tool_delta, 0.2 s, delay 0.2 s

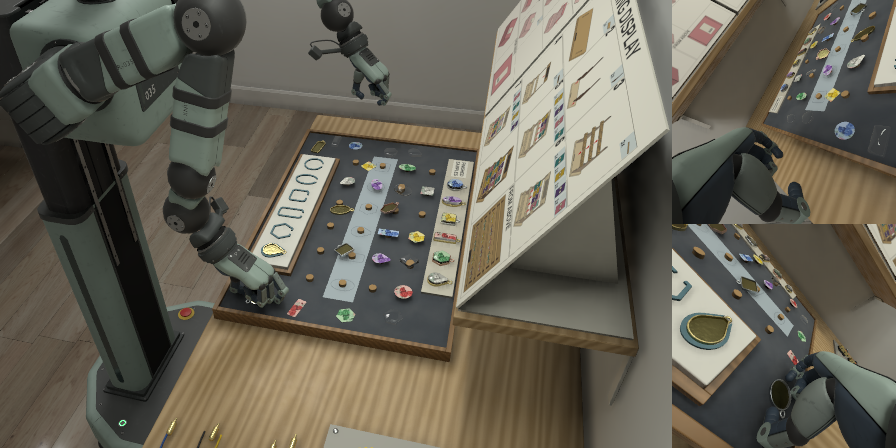R -149 787 726, 0 100 0, 93 0 -36, 25, tips 14 14 91, 13 65 91, 5 37 62, -9 34 55. L 58 722 1252, 0 100 1, -80 0 61, 23, tips 13 -15 90, 13 -64 91, 5 -37 63, -8 -34 56. Base. Camera 805, -2 65 76, 100 3 0

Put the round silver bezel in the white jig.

R500501501500500500492t500504500i500494500m500500500r500500500 L500500500500500500501t500500500i500500500m500500500r499500500 B500500500
